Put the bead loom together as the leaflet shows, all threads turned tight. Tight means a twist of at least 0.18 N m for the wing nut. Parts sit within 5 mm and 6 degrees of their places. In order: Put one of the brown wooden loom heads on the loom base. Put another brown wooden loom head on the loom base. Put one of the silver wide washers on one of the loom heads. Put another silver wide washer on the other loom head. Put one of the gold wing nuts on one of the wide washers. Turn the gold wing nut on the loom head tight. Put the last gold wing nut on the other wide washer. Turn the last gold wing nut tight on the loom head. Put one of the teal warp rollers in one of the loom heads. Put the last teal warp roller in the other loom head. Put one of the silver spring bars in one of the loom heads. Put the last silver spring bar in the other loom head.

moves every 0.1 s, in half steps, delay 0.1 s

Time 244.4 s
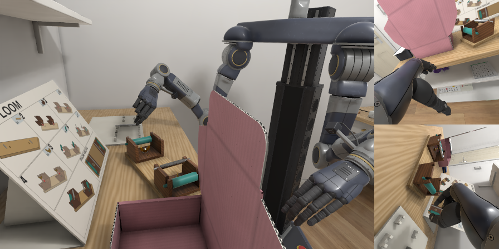C520 R452569454444579474532493406010t515529625i515565626m506543574r490540566l478539559e525580496 L566582352466593510582525551096t515512623i521394624m504394625r487393622l472396602e623584419

R454516600506508503500
R454520600506508503500
R456524598506508503500
R458528594506508503500
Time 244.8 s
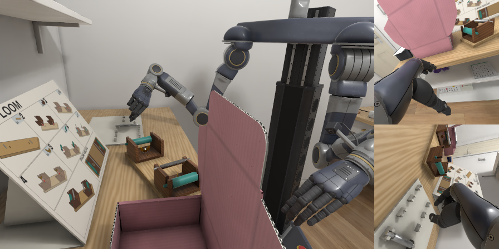C520 R441573477441579481527497404010t515529625i515565626m506543574r490540566l478539559e520578501 L566582352466593510582525551096t515512623i521394624m504394625r487393622l472396602e623584419

R464526579506508501500
R474520556504506500500
R487514531
R497504512
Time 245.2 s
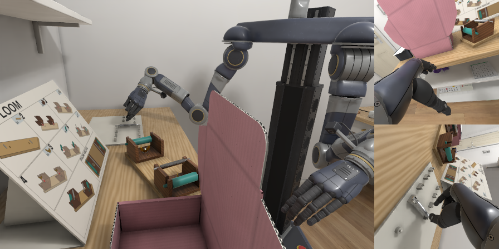C520 R434579492440579486523500403010t515529625i515565626m506543574r490540566l478539559e516575505 L566582352466593510582525551096t515512623i521394624m504394625r487393622l472396602e623584419

hold
hold
hold
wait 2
R502498498
